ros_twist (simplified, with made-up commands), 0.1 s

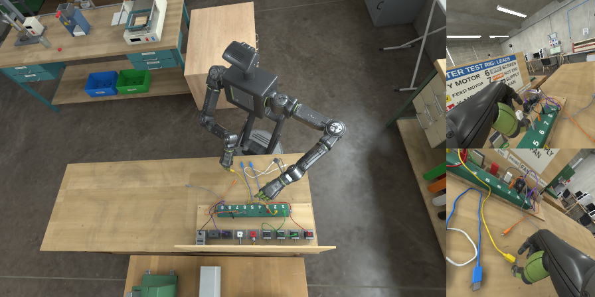R 418 110 52, 0 1 -100, 97 24 0, 15, tips 15 26 125, 16 68 126, 6 43 74, -10 40 66, -22 39 59. L 499 385 229, 42 -46 -78, -88 0 -47, 20, tips 15 -22 124, 15 -71 126, 7 -43 74, -10 -40 66, -21 -39 60. Base. Camera 772 593 1492, -27 -37 -89, -60 78 -15

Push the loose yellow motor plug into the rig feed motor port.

right_twist: {linear: {x: 0.029, y: 0.007, z: -0.044}, angular: {x: 0.00, y: 0.00, z: 0.00}}
right_gripper: {position: 0.010}
right_thumb: {thumb_x: 0.009, thumb_y: 0.050, thumb_z: -0.010}
right_index: {index_x: 0.001, index_y: -0.043, index_z: -0.010}
right_middle: {middle_x: 0.000, middle_y: 0.000, middle_z: 0.000}
right_ring: {ring_x: 0.000, ring_y: 0.000, ring_z: 0.000}
right_little: {little_x: 0.000, little_y: 0.000, little_z: 0.000}
left_twist: {linear: {x: 0.000, y: 0.000, z: 0.000}, angular: {x: 0.00, y: 0.00, z: 0.00}}
left_gripper: {position: 0.020}
left_thumb: {thumb_x: 0.000, thumb_y: 0.000, thumb_z: 0.000}
left_index: {index_x: 0.000, index_y: 0.000, index_z: 0.000}
left_middle: {middle_x: 0.000, middle_y: 0.000, middle_z: 0.000}
left_ring: {ring_x: 0.000, ring_y: 0.000, ring_z: 0.000}
left_little: {little_x: 0.000, little_y: 0.000, little_z: 0.000}
cmd_vel: {linear: {x: 0.000, y: 0.000}, angular: {z: 0.00}}
